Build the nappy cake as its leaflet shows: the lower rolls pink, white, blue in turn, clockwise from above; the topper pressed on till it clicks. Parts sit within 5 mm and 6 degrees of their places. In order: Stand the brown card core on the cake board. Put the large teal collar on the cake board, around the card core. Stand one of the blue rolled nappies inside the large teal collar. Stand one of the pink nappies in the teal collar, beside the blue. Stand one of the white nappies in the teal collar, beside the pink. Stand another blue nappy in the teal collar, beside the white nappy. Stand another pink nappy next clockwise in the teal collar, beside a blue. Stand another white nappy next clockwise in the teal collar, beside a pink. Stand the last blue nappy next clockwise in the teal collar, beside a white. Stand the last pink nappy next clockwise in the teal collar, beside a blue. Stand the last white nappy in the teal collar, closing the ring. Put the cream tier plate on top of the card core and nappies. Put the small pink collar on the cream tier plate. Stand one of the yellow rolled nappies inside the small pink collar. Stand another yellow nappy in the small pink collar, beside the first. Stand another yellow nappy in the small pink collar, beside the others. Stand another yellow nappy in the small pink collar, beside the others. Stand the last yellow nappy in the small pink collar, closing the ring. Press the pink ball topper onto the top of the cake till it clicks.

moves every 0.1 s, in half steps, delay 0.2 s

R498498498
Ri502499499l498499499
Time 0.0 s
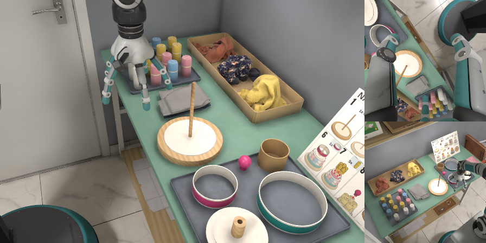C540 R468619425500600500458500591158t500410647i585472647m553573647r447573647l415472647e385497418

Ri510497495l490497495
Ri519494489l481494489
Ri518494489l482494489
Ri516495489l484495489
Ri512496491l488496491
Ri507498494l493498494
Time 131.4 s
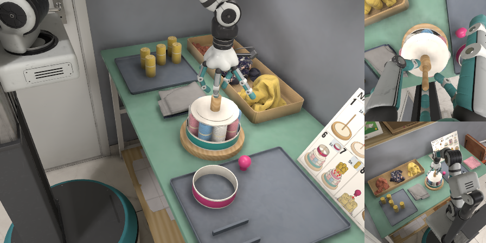C540 R528640460501600499425500434043t500470646i612464630m517524646r483524646l388464630e450514458

R523446442
R534486416498496502500
R532518402497490505500i501500499
R523532402495484505500
R509544411491476508500
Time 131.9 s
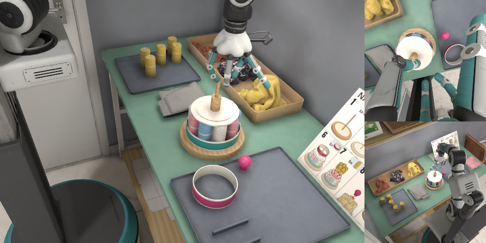C540 R534626447500600499427499432043t500470646i613463629m517524646r483524646l387463629e446510454

R497556423488472511500i502499498
R489562435485468509500
R485564444484468509500i502499498
R484566448483468507500
R484572452485470507500
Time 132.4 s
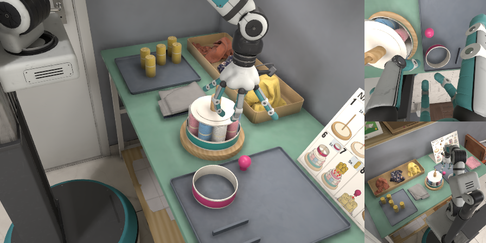C540 R535640424492599489446486417044t500470646i613463629m517524646r483524646l387463629e456520446

R488586470491482504500
R494598489496492501500
R498602498
R498596500
R496576501
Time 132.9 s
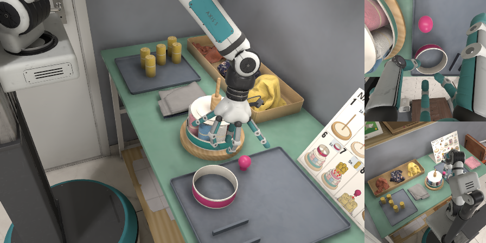C540 R533664416490597479463477410044t500470646i613463629m517524646r483524646l387463629e464531443

R498550500
R498524500
R498506500
hold
hold
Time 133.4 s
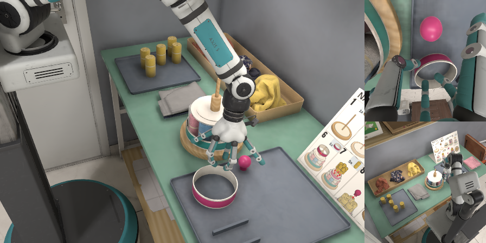C540 R533679416491597478463476410044t500470646i613463629m517524646r483524646l387463629e471543442

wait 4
R498520502t500503500m498497500r502498500
R498542502t500505500m497496500r503497500
R498542500
R498526500t500505500m497496500r502496500
R496510501t500504500m497496500r502496500
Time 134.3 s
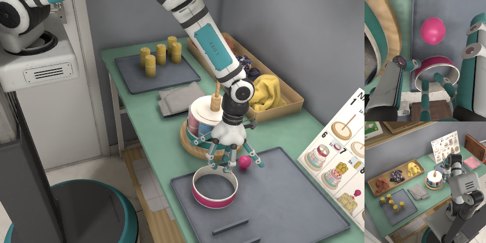C540 R533684416491597478463477410039t500472646i613463629m516522647r484523646l387463629e472546442

Rt500504500m497496500r502496500
R498498500t500505500m497496500r503497500
Rm497496500r503497500
Rt500505500m497496500r503496500
Rt500505500m497496500r503496500
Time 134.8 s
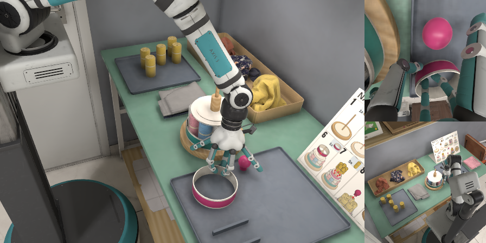C540 R533687416491597478463477410026t500479646i613463629m512517647r487518646l387463629e473549441

Rt500505500m497496500r503496500
Rt500505500m497495500r503496500
Rt500505500m497495500r503496500
Rt500505500m497495500r503496500
Rt500505500m496495499r503496500
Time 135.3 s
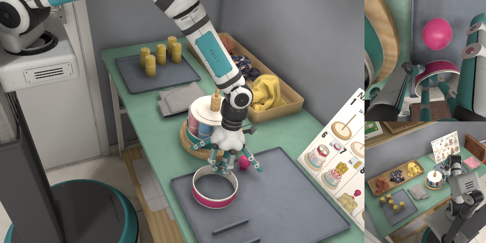C540 R533687416491597478463477410013t500487647i613463629m508511647r491513647l387463629e473549441

Rt500505500m495494502r503495500
Rt500500499m496496502r504495500
R498494498t500499499m498499497r505494501
R498476498t500504498m495494495r504496497
R498452500t500509496i498501502m493492494r505495494l502501502
